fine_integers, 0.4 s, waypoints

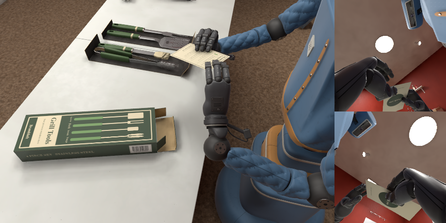R 452 -11 266, 9 99 12, 7 -12 99, 0, tips 17 41 123, 24 54 124, 6 53 124, -13 50 121. L 399 105 286, 23 -97 -5, -7 4 -100, 25, tips 17 -26 124, 25 -68 124, 6 -68 125, -15 -69 121. Camera 395 701 800, 16 -62 -77, -97 -25 0
45182,-1101,26559,1815,20738,23417,0,1699,4139,12302,2409,5372,12443,560,5255,12366,-1286,5036,12092,39929,10546,28649,-3242,21731,-20731,2542,1667,-2578,12354,2540,-6759,12428,560,-6779,12477,-1451,-6854,12106

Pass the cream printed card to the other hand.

45244,-1021,26708,1793,20738,23437,0,1898,5830,11598,2308,4168,11943,560,4843,12184,-1296,4749,11935,40028,9987,28648,-3327,21785,-20712,2543,1656,-2584,12357,2523,-6781,12433,560,-6773,12480,-1502,-6926,12115
